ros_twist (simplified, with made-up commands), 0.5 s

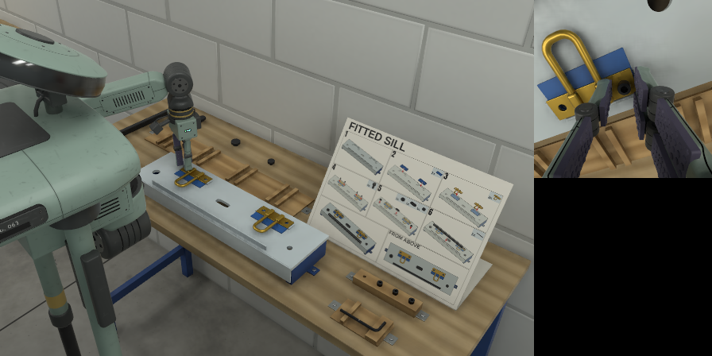R 551 219 92, 0 0 -100, 26 96 0, 22. Base. Camera -156 -898 976, 54 60 -59, 75 -67 1

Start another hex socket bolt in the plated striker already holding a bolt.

twist: {linear: {x: 0.006, y: -0.031, z: 0.050}, angular: {x: -0.01, y: -0.04, z: 0.10}}
gripper: {position: 0.025}
cmd_vel: {linear: {x: 0.000, y: 0.000}, angular: {z: 0.000}}
